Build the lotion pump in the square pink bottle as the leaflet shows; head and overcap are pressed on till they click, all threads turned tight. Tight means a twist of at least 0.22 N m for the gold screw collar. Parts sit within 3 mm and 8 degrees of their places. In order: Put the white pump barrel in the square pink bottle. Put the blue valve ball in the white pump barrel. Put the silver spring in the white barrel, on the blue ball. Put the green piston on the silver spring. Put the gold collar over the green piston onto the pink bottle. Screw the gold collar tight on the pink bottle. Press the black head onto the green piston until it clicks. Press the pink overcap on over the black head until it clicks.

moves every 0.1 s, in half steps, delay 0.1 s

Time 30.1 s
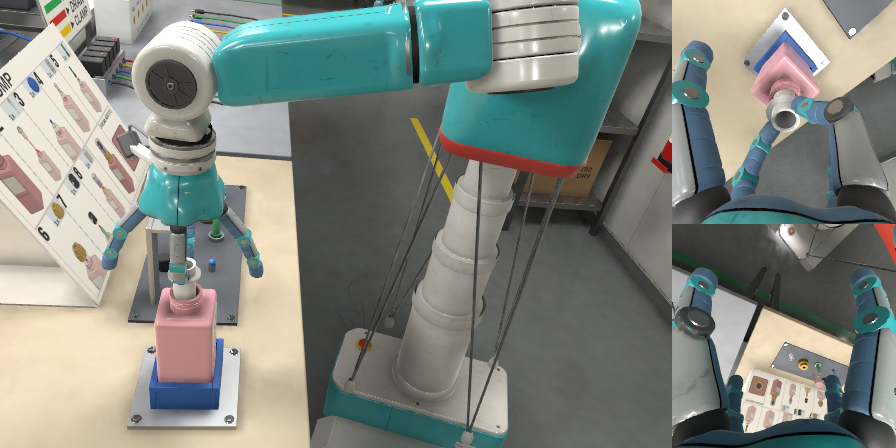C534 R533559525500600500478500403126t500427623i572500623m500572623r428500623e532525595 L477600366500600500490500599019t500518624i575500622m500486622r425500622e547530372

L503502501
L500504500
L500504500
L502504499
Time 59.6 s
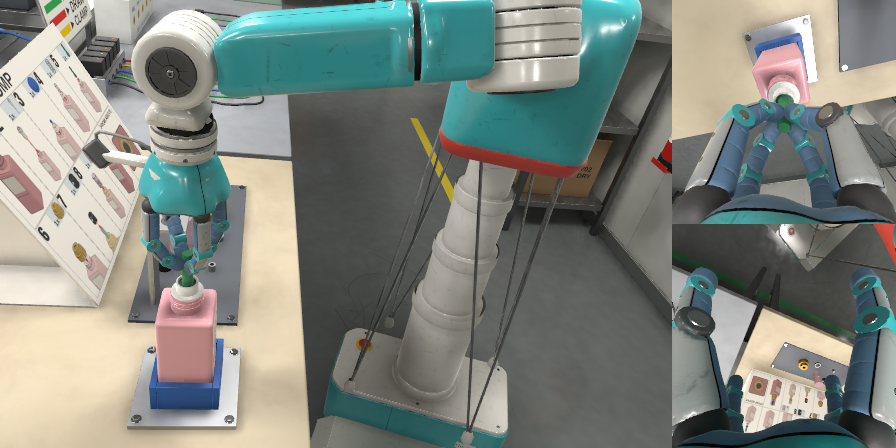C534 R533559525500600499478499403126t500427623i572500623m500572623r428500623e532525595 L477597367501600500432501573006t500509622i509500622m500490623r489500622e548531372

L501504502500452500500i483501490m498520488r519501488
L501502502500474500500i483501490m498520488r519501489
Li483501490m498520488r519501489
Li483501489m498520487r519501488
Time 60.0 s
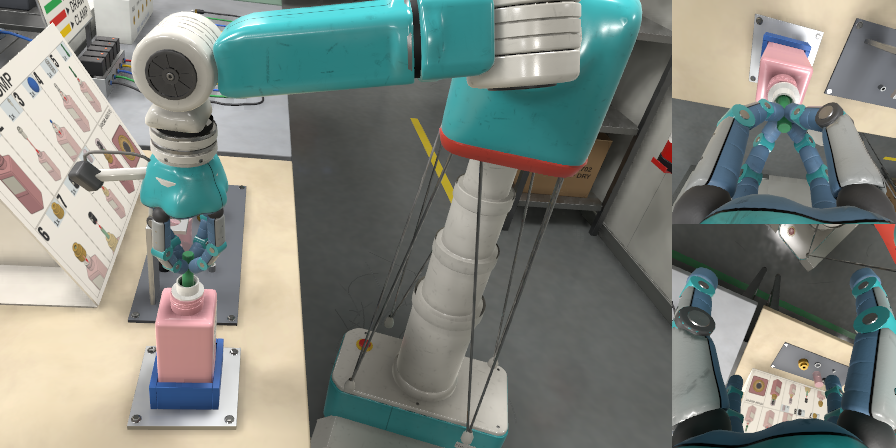C534 R533559525500600499478499403126t500427623i572500623m500572623r428500623e532525595 L477598367501600500409501542006t500509622i509500622m500490623r489500622e547530372

Li483501489m498520487r519501488
Li483501490m498520488r519501488
L502500499i483501490m498520488r519501488
L502498499t500491495i487501493m499515491r515501492
Lt500497499i495500498m499505498r505500498
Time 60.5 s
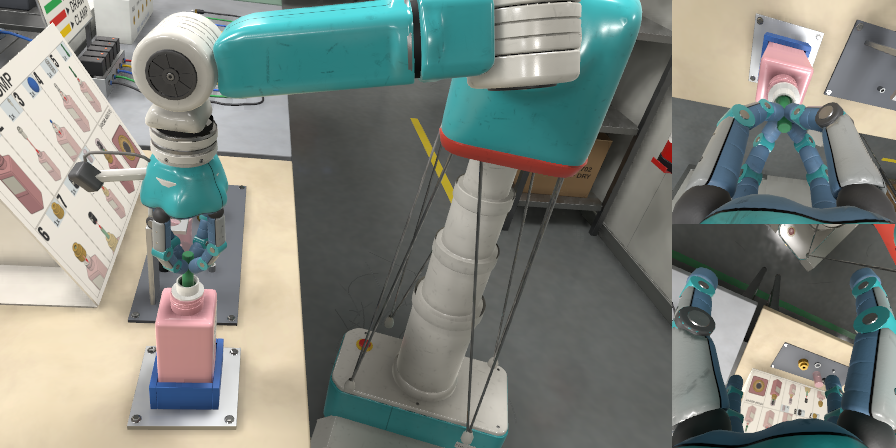C534 R533559525500600500478499403126t500427623i572500623m500572623r428500623e532525595 L477598367501600500409501542006t500509622i509500622m500490623r489500622e547530372

Lt500501500i501500500m500499500r499500500
Lt500502500i502500500m500498500r498500500
L500498500t500503499i503500499m500497499r497500499
Lt500503499i503500499m500497499r497500499
Lt500503500
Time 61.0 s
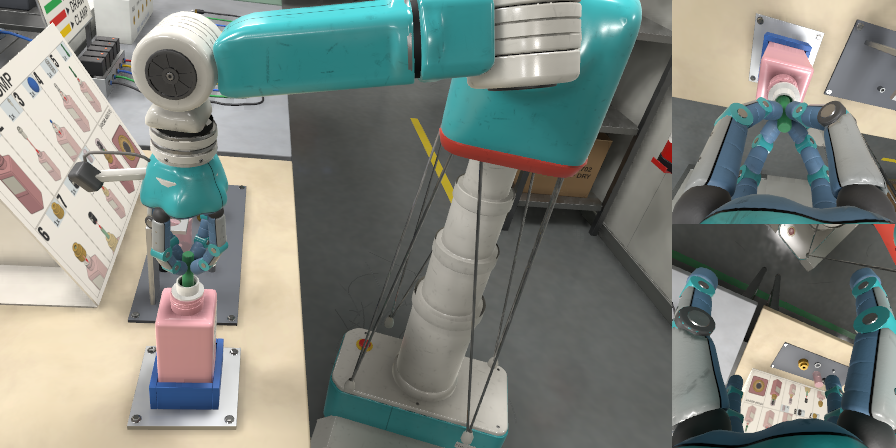C534 R533559525500600500478500403126t500427623i572500623m500572623r428500623e532525595 L477598367501600500409501542011t500512622i511500623m500487623r487500623e547530372

Li503500500m500498500r499500500
L503494501t500505501i506500501m500495501r495500501
L502476504500498500500t500514501i515500501m500486501r487500501
L499460514500494500500t500521501i522500501m500479501r479500501
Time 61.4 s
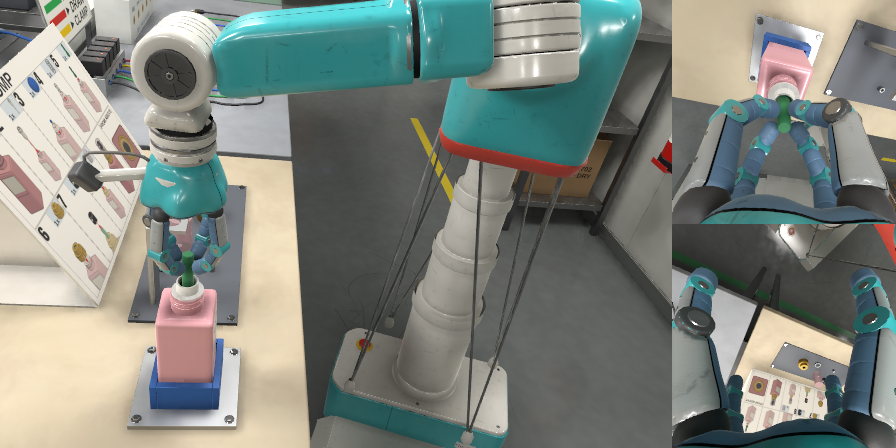C534 R533559525500600500478500403126t500427623i572500623m500572623r428500623e532525595 L477598367501600500409501542017t500515622i515500622m500484623r484500622e547530372

L494460549500480500500t500518500m500482500
L490470583500464500500
L488492604500452500500
L486510612500448500500
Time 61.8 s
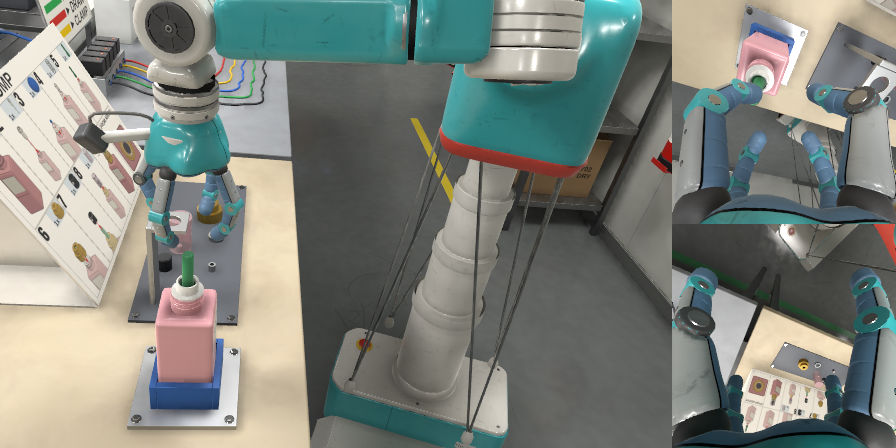C534 R533559525500600500478500403126t500427623i572500623m500572623r428500623e532525595 L476590377501600500404501528056t500535623i534500623m500466623r466500623e547528373

L486524612500446500500
L486530612500442500500
L488534611502440499500
L488536609501440502500e444516531
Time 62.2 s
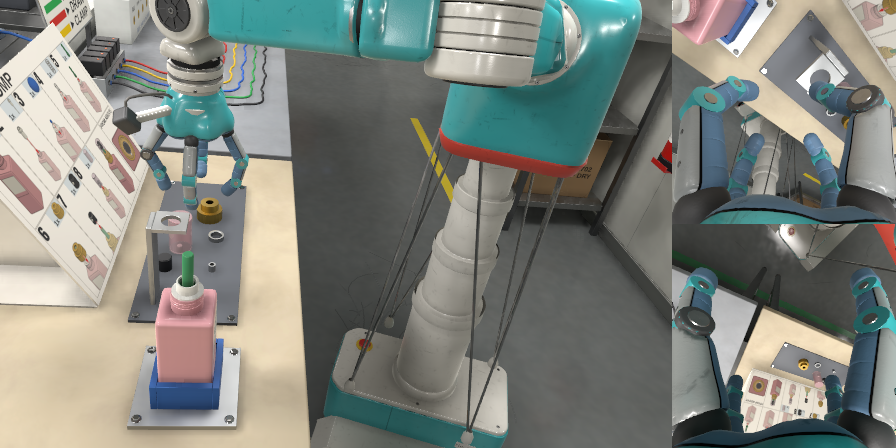C534 R533559525500600500478500403126t500427623i572500623m500572623r428500623e532525595 L472595402501600500401501487060t500537623i536500623m500464623r464500623e539532376

L488540609500440500500
L490544608500440500500
L488550604500442500500
L489552601500442500500
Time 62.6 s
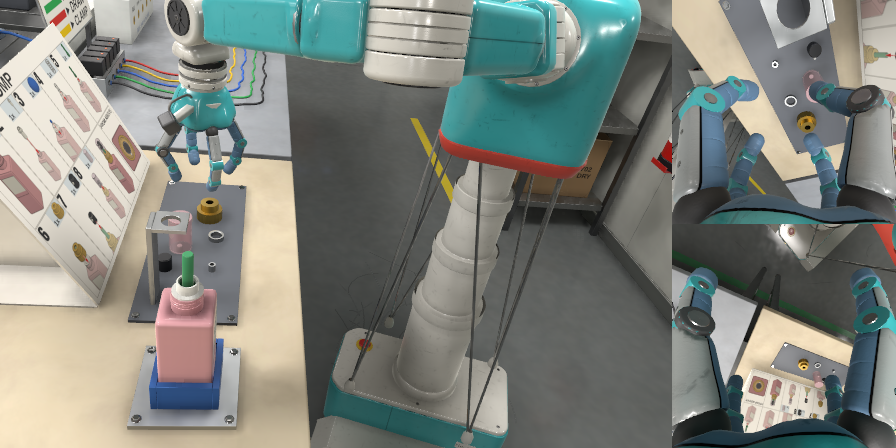C534 R533559525500600500478500403126t500427623i572500623m500572623r428500623e532525595 L469605426500600500417500445060t500537623i537500623m500464623r464500623e525536383

L488554600500444500500
L491558596500448500500
L491564584500454500500
L493566567501464502500
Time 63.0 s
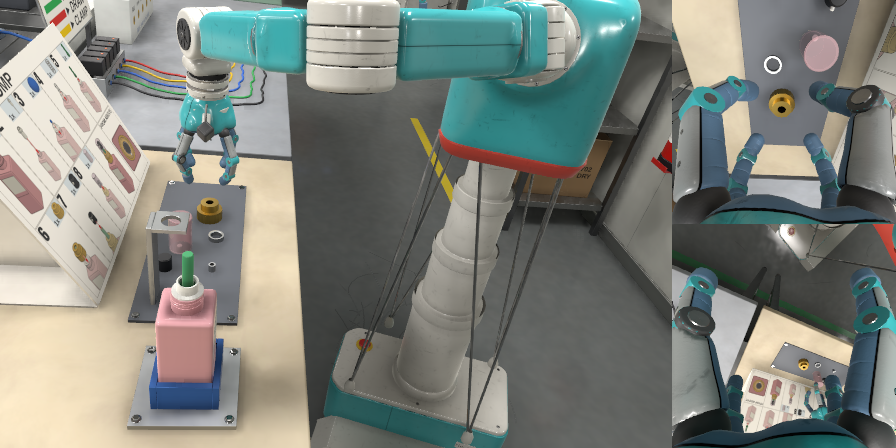C534 R533559525500600500478500403126t500427623i572500623m500572623r428500623e532525595 L466619451500600499450500414060t500537623i537500623m500464623r464500623e509548399

L497556540501480502500
L501540515
L503520501
hold
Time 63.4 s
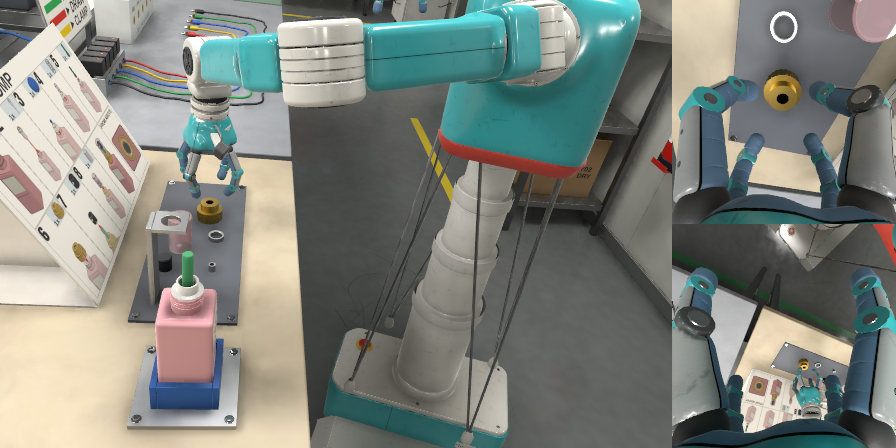C534 R533559525500600500478500403126t500427623i572500623m500572623r428500623e532525595 L465630459500600499461500408060t500537623i537500623m500464623r464500623e506553404

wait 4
L502496499
hold
hold
L502514499
L502530499
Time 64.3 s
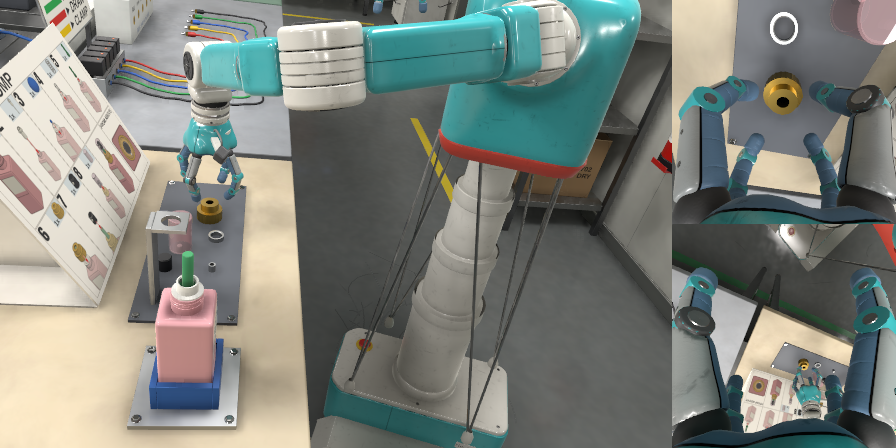C534 R533559525500600500478500403126t500427623i572500623m500572623r428500623e532525595 L465631458500600500461500408060t500537623i537500623m500464623r464500623e507553404

L502542499
L503544501
L503534501
L502522499t500496500i496500500m500504500r504500500
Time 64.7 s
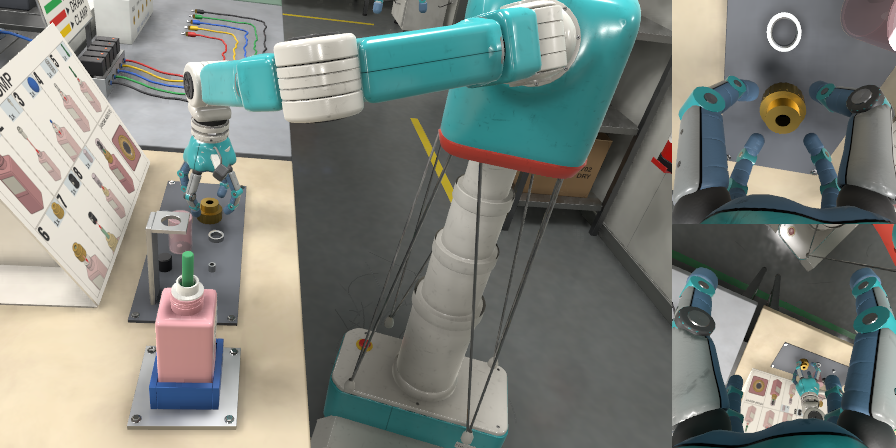C534 R533559525500600500478500403126t500427623i572500623m500572623r428500623e532525595 L465640458500600500461500408060t500537623i537500623m500464623r464500623e506558406

L502510499i495500500m500505500r505500500
Lt500496500i495500500r505500500
Lt500496500i495500500m500505500r505500500
Lt500496500i495500500m500505500r505500500
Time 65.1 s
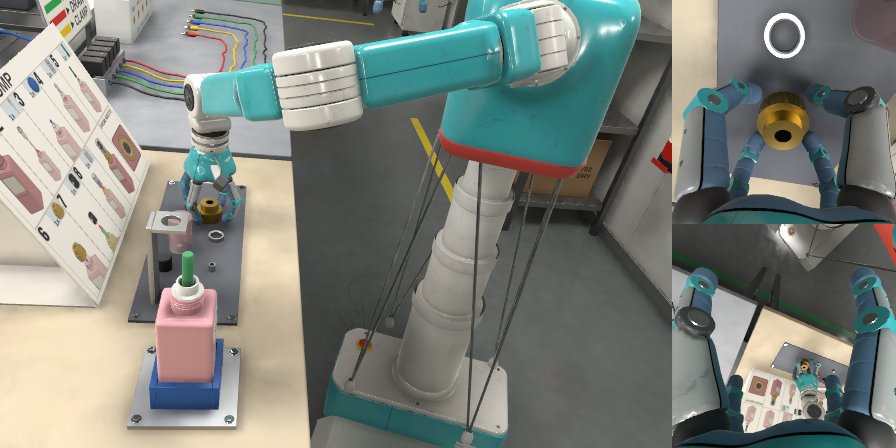C534 R533559525500600500478500403126t500427623i572500623m500572623r428500623e532525595 L465643458500600500461500408052t500533623i532500623m500468623r468500623e506560406

Lt500496500i495500500m500505500r505500500
Lt500496500i495500500m500505500r505500500
Lt500496500i495500500m500505500r505500500
Lt500496500i495500500m500505500r501500500
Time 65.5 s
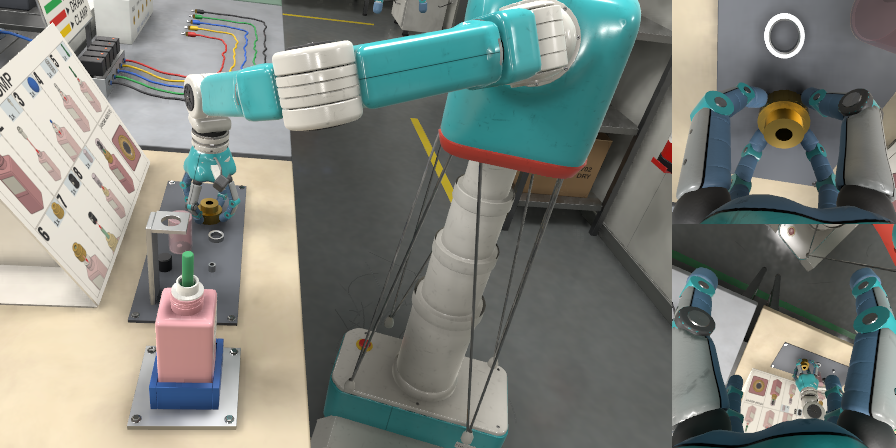C534 R533559525500600500478500403126t500427623i572500623m500572623r428500623e532525595 L465643458500600500461500408042t500528623i527500623m500473623r473500623e506560406

Lt500499500i496500499m500504499r504500499
Lt500494498i489500496m500511496r512500496
Lt500488495i482500492m500518492r520500492
Lt500486494i480500491m500520491r522500490
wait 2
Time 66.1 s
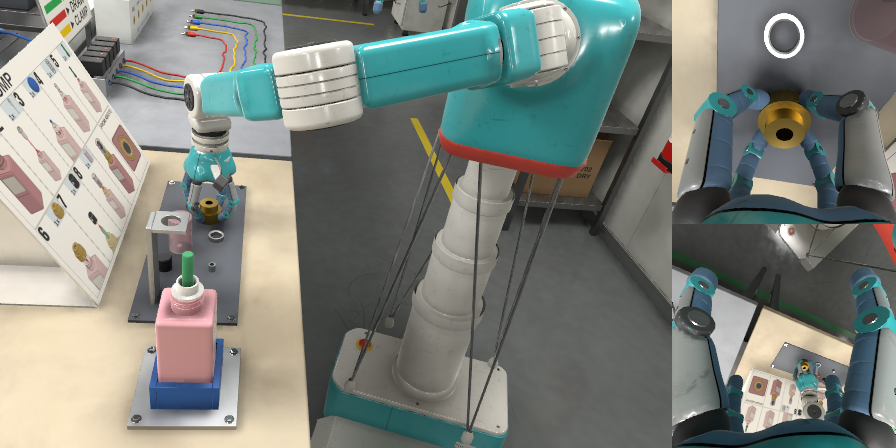C534 R533559525500600500478500403126t500427623i572500623m500572623r428500623e532525595 L465643458500600500461500408038t500526623i526500623m500475623r474500623e506560406

L501474497t500488495r520500491
L501448490500496500500e504468486
L506426465500480500500e517450464
L510414435500464500500e531444444
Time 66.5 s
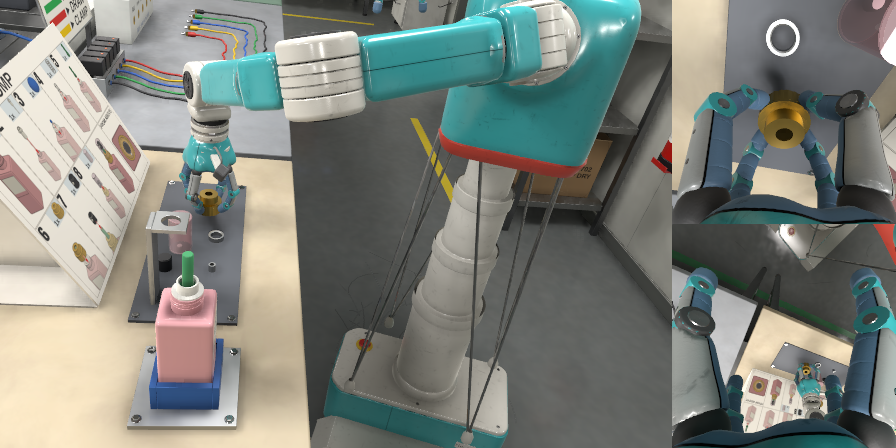C534 R532559525500600499478499403126t500427623i572500623m500572623r428500623e532525595 L465636456500600500464500407038t500526623i526500623m500475623r474500623e507557405

L515414414502454499500e545442432
L513414406502450499500e555448434
L513418402499446498500e557450442
L515424401499444498500
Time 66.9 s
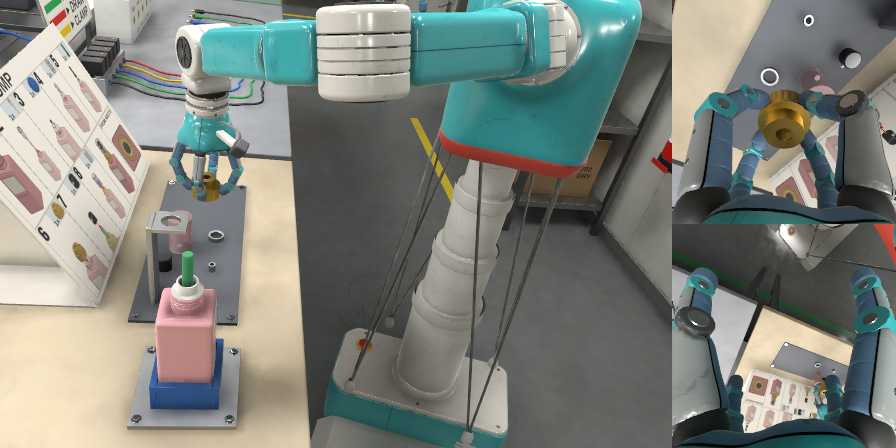C534 R533559525500600500478499403126t500427623i572500623m500572623r428500623e532525595 L468618437500600500499500400038t500526623i526500623m500475623r474500623e516544391

L514426399500442500500
L514428397500442500500
L514428397500442500500
L513430395500442500500
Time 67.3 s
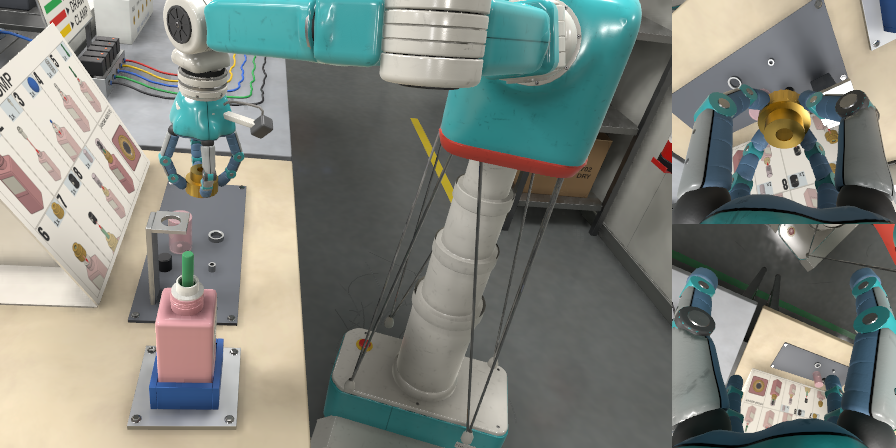C534 R533559525500600500478500403126t500427623i572500623m500572623r428500623e532525595 L471602415500600500543500410038t500526623i526500623m500475623r474500623e531535380

L515432394499444498500
L514432392499446498500
L514434392500446500500
L514438392500448500500
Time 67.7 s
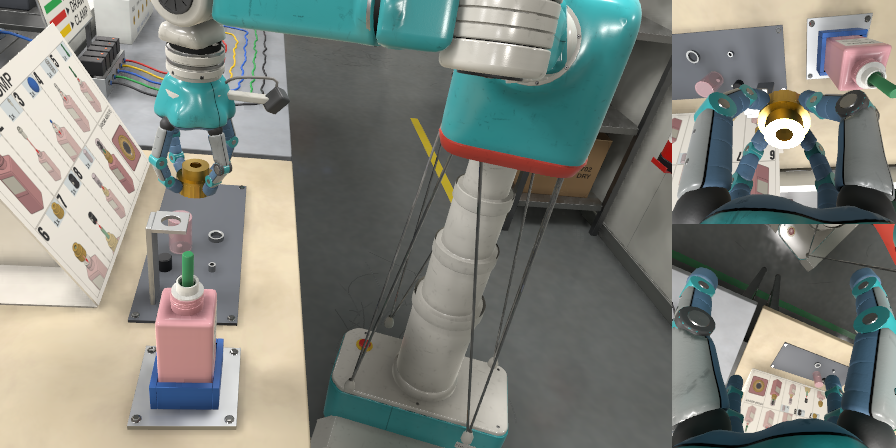C534 R533559525500600500478500403126t500427623i572500623m500572623r428500623e532525595 L474587391500600500577500436038t500526623i526500623m500475623r474500623e543529374

L514446392500456500500
L515458401498464501500
L509488433497478499500
L504514470
